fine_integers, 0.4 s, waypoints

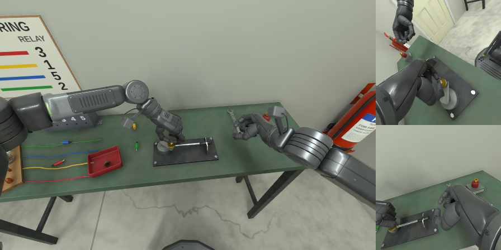R 455 -136 1001, 26 72 -64, 94 -34 0, 5, tips 17 33 106, 18 62 108, 7 44 74, -10 41 66, -21 39 59. L 450 73 930, 0 0 -100, 17 99 0, 2, tips 18 -34 107, 18 -57 108, 6 -45 63, -10 -43 56, -22 -42 51. Head 2 45. Camera 87 2 1404, 69 2 -72, 3 -100 0
45516,-13629,100128,-20306,-14233,-9461,510,1747,3256,10631,1787,6151,10792,652,4381,7437,-996,4059,6556,-2143,3887,5922,44965,7263,93033,-2705,-31298,-8,244,1798,-3373,10652,1838,-5738,10788,647,-4495,6268,-981,-4277,5568,-2184,-4152,5095,314,7789

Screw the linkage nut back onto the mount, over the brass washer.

45492,-13698,100100,-20243,-14263,-9492,424,1740,3265,10630,1825,6116,10718,649,4393,7459,-999,4063,6565,-2069,3910,5809,44927,7247,92656,-2593,-31274,41,82,1804,-4469,10037,2040,-4639,10173,649,-4474,6330,-990,-4296,5533,-2111,-4045,5247,297,7781
